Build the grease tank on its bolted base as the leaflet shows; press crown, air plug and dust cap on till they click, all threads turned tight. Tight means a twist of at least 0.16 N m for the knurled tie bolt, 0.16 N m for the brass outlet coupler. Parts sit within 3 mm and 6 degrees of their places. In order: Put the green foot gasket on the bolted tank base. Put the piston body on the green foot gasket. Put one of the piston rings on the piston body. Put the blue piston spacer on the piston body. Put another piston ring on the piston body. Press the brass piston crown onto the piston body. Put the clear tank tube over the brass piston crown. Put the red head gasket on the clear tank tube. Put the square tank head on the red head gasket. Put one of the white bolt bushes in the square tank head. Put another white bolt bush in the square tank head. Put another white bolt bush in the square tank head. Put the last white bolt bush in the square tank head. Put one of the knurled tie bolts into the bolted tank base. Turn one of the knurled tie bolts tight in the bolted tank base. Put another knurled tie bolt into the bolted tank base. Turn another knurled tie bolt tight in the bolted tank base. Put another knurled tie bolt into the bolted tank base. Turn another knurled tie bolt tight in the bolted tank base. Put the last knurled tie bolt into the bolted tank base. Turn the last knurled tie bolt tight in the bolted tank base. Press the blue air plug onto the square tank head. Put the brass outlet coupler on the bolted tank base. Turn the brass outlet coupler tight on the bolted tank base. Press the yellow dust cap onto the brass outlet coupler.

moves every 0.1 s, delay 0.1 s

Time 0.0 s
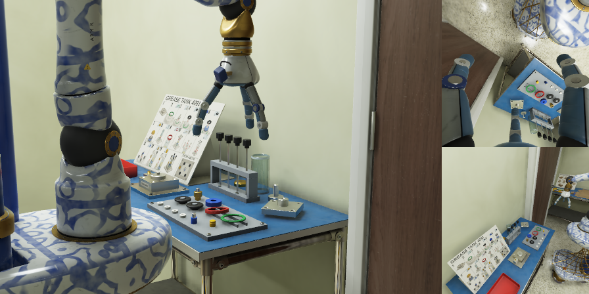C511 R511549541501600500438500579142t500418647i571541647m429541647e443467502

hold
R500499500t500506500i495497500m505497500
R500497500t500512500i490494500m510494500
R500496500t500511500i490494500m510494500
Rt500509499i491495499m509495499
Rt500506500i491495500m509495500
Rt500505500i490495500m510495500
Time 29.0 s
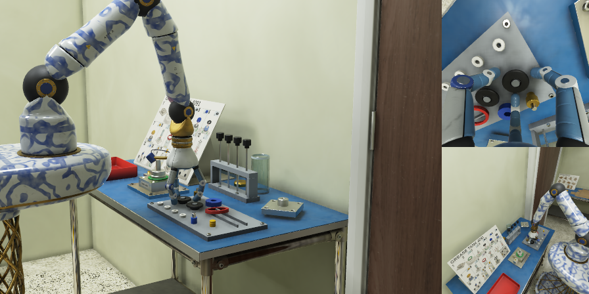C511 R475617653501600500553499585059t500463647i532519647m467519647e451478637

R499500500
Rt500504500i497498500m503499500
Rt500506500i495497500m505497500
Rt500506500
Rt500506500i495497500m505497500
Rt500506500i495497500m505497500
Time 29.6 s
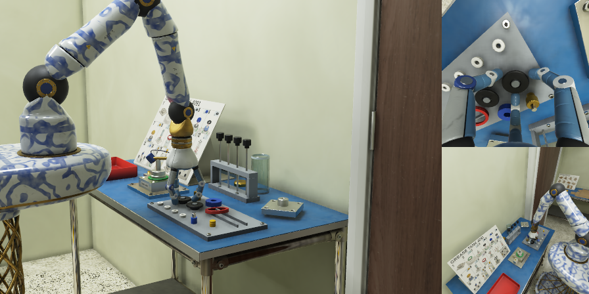C511 R475617653501600500553499585049t500468647i528516647m471516647e451478637

Rt500506500i495497500m505497500
Rt500503499i497498499m503498499
Rt500506498i493496497m507496497
Rt500509496i488493495m512493495
Ri488493495m512493495
R500499500
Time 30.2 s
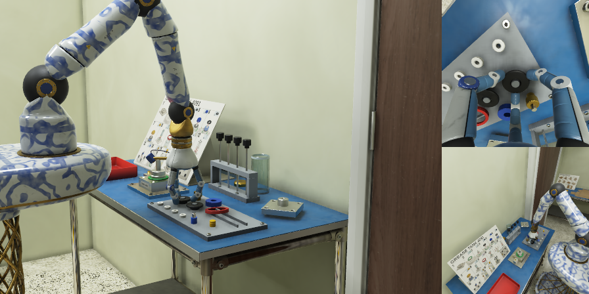C511 R475617653501600500553499585043t500472647i526515647m474515647e451478637

R500493500t500509497
R499486501
R496479509
R492476518
R486474529
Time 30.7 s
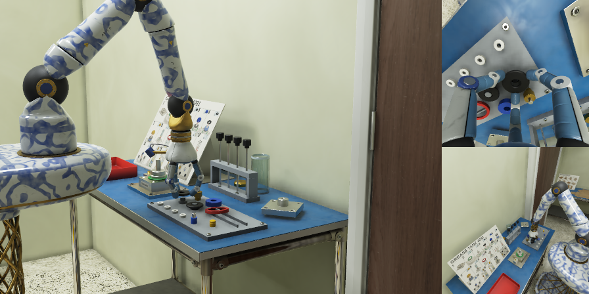C511 R474611654501600500553499585042t500472647i525515647m474515646e447474636

R481474537500500501500
R479475540
R480475541
R480476541
R480476541
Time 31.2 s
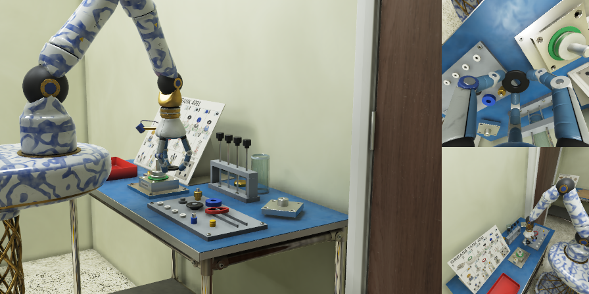C511 R464597674501600500553499585042t500472647i525515647m474515646e433466643

R480476541
R481478538
R485483529
R490488520
R495494510
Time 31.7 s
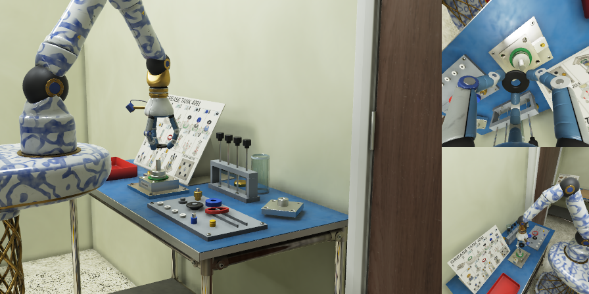C511 R454585695501600500553499585042t500472647i525515647m474515646e424463648

hold
hold
R501500500
R500501500
R500507500
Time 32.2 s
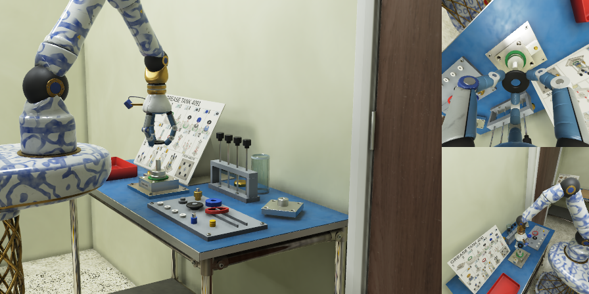C511 R453583698500600501553499585042t500472647i525515647m474515646e423463649

R501513500
R501519499
R500522499
R500519500e511509508
R500514500e509507505
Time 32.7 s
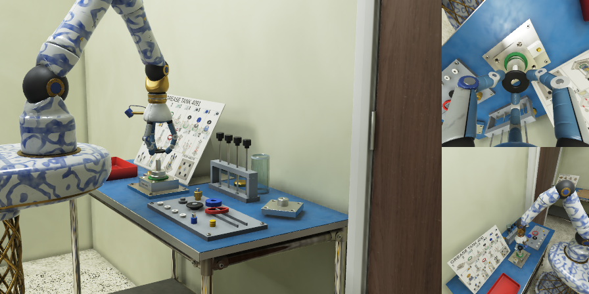C511 R453591697500600501553499585042t500472647i525515647m474515646e427467653

R500510499
R500507500
R500504500
hold
hold
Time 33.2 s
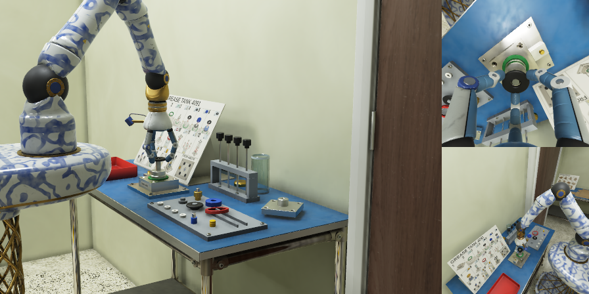C511 R453597698500600501553499585042t500472647i525515646m474515646e430469655

hold
R500505500
R500511500
R500514500
R500515499
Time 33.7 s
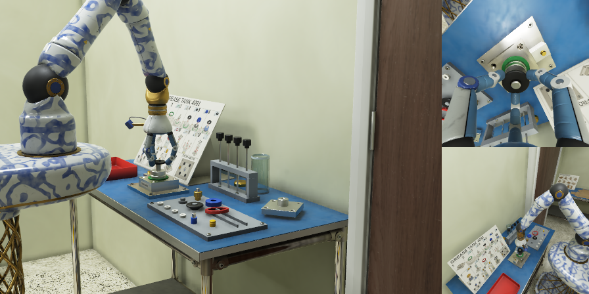C511 R453600698500600501553499585042t500472647i525515647m474515646e431471656

R500512499
R500509500
hold
R500501500
hold
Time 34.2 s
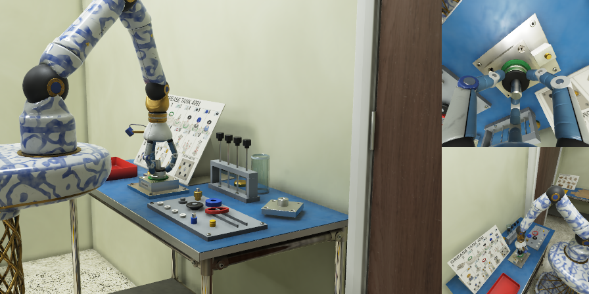C511 R453605697500600501553499585042t500472647i525515647m474515646e433474659

hold
Rt500507498i492495497m508495497
Rt500502499i497498499m503498499
Rt500499500i501500500m499500500
R500498500t500499500i501501500m499501500
R500491500t500498500i501501500m499501500
R501483499t500498500i502501500m498501500
R505474495t500494500i505503500m495503500
R510469489t500494500m496502500
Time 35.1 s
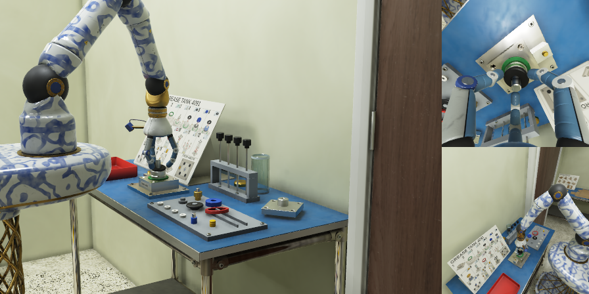C511 R453600697500600501553499585049t500468647i528516647m472516647e431471657

R519477478500499500500
R528490469500497500500
R532501465500489500500
R531508465500481500500
R531512465499478500500
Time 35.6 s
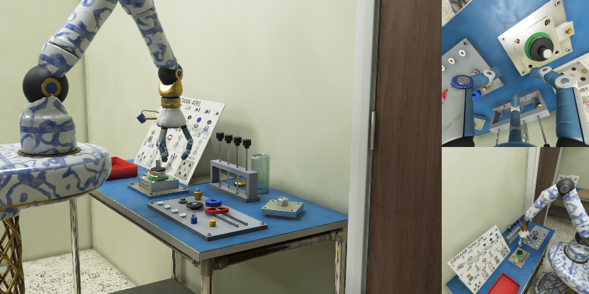C511 R467593682500600501542499591058t500463647i532519647m468518647e433466644

R532512465500477500500
R532512465500477499500
R531512465500477499500
R531512465500477499500
R531513466500478499500
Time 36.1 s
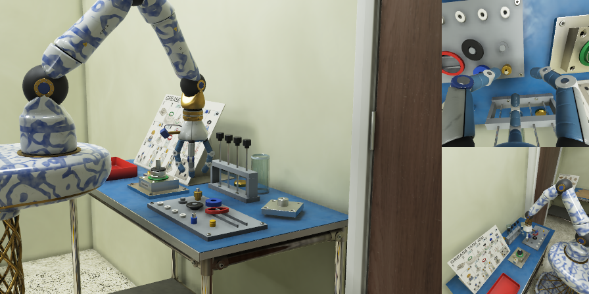C511 R484600662500600501499499600058t500463647i532519647m468518647e446472632

R529515468500479499500
R526517471500480499500
R517517479500485499500
R509515489500490499500
R504508496500494499500
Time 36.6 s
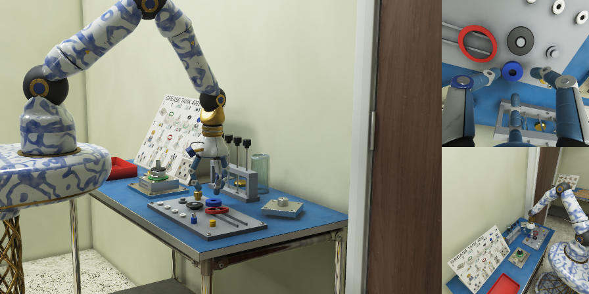C511 R497609647500600501464500593058t500463647i532519647m468518647e457481619

R501502499
hold
hold
R500508500499501500500
R500516500498500500500
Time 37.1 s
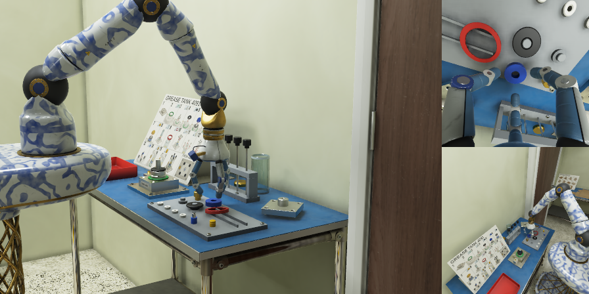C511 R498610647501600500461500592058t500463647i532519647m468518647e458482618

R500516500
R499513500
R499507500
R500502500
hold
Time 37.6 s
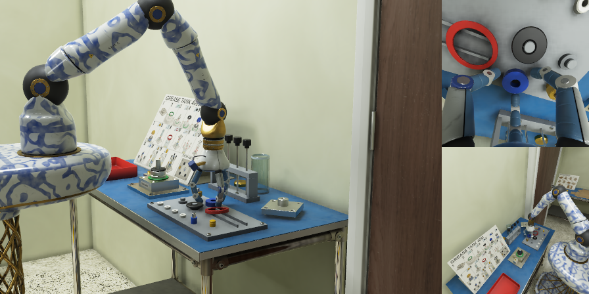C511 R498617647501600499461501592058t500463647i532519647m468518647e461487621

hold
R500500500t500506500i495497500m505498500
hold
Rt500506500i495497500m505498500
Rt500506500i495497500m504497500
Rt500506500i495497500m504497500
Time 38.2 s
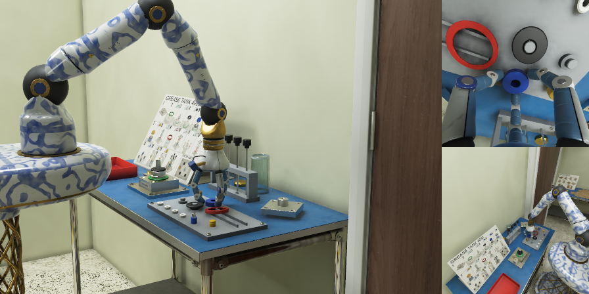C511 R498617647501600499461501592047t500469647i527516647m473516647e461487621

Rt500506500i495497500m504497500
Rt500503499i497498499m503498499
Rt500507497i491495496m509495496
Rt500511495i486492494m514492494
Rt500512495i486492493m515491493
R500495500500501500500i486492494m514492494
R499486501
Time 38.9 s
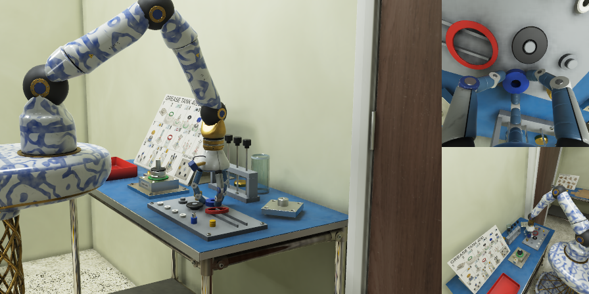C511 R498617647501600499461501592040t500473646i524514646m475515646e461487621

R494477506500501500500
R487470515500502500500
R479469525500503500500
R471473532499503501500
R468477535500503501500
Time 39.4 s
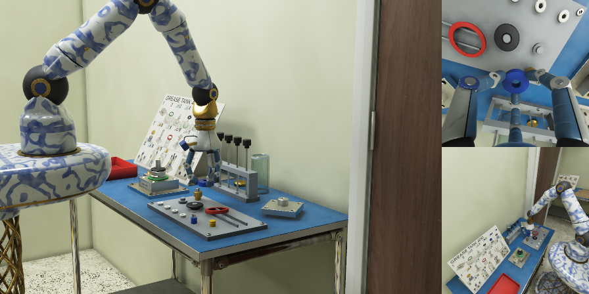C511 R490603655501600499465502594040t500473646i524514646m475515646e453477623

R467479537500503501500
R466481538500504501500
R466482538500504501500
R467481537500503501500
R467481538500503500500
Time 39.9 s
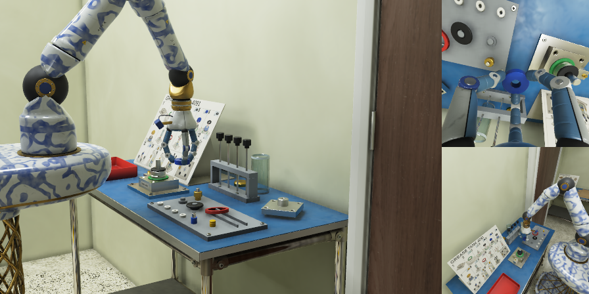C511 R472592676501600499471502596040t500473646i524514646m475515646e441468634

R467482537500503500500
R468482536500503501500
R473484531500503501500
R480489523
R488493514500501501500
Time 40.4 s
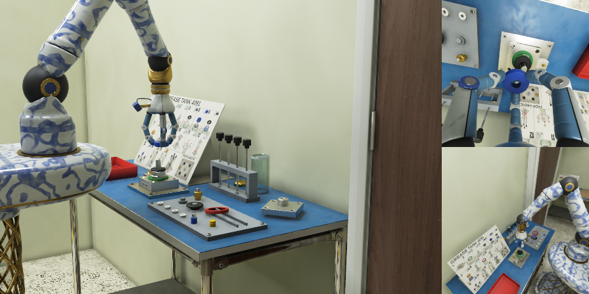C511 R455582695501600499477502597040t500473646i524514646m475515646e430464643

R495497505
hold
hold
R500507499
R499515499
